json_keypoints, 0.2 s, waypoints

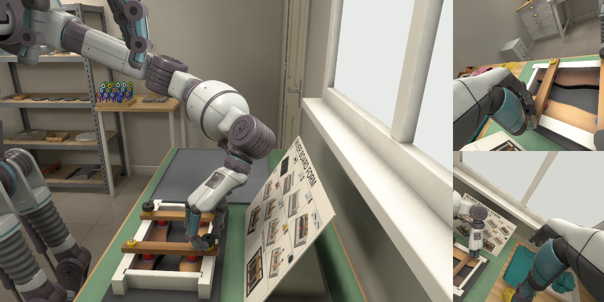R 498 -462 532, 0 0 -100, 100 0 0, 119, tips 21 -14 152, 30 130 154, 6 130 155. L 621 -254 107, -1 -1 -100, 71 71 -1, 22, tips 24 -35 153, 33 -77 154, 9 -79 155. Base. Camera 699 -874 561, -5 93 -36, 100 5 -1
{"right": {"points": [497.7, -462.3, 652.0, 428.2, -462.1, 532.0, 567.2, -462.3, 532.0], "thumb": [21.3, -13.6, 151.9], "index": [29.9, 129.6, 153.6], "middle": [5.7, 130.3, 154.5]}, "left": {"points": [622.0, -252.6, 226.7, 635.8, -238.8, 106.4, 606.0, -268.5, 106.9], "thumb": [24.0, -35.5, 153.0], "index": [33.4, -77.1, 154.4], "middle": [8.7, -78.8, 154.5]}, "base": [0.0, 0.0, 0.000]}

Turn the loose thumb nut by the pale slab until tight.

{"right": {"points": [497.6, -461.5, 652.3, 428.1, -461.3, 532.3, 567.1, -461.5, 532.4], "thumb": [21.2, -13.5, 151.9]}, "left": {"points": [622.0, -255.2, 228.6, 630.8, -246.5, 108.5, 611.7, -265.6, 108.7], "thumb": [21.0, -61.5, 145.0], "index": [31.5, -65.3, 150.5], "middle": [8.3, -67.5, 149.6]}, "base": [-0.2, 0.1, -0.001]}
